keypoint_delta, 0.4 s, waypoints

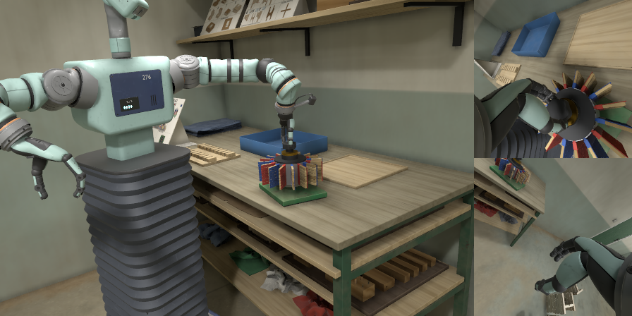R -351 218 650, 0 100 1, 100 0 3, 52, tips 13 7 105, 17 72 105, 4 72 105. L 151 291 1188, 2 97 -26, 9 -26 -96, 38, tips 11 -13 104, 18 -64 105, 3 -64 105. Base. Camera 1286, -2 27 96, 100 8 0

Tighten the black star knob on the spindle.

R501500501495500499504500499t500500500i500500500 L523501495432502529488495487t502484497i499512498m500506499 B500500500
